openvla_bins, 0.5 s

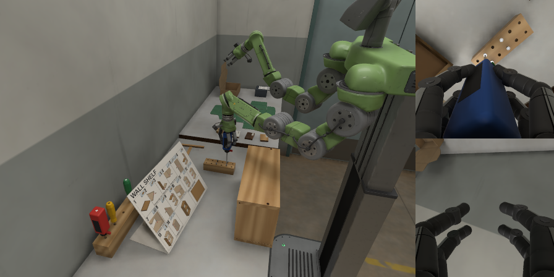R 139 -504 1590, -51 17 84, -54 70 -47, 40, tips 19 -28 146, 18 28 147, -18 28 147, -18 -28 147. L 107 28 1359, 3 86 52, -48 -44 76, 21, tips 19 17 144, 18 -20 145, -18 -17 145, -18 17 144. Base. Camera 916, -1 -86 -51

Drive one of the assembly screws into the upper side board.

128 128 128 128 128 128 81 128 128 128 128 128 128 128 128 128 128 128 128 128 130 130 128 128 128 11 128 128 128 128 128 129 128 128 129 128 128 129 128 128 128
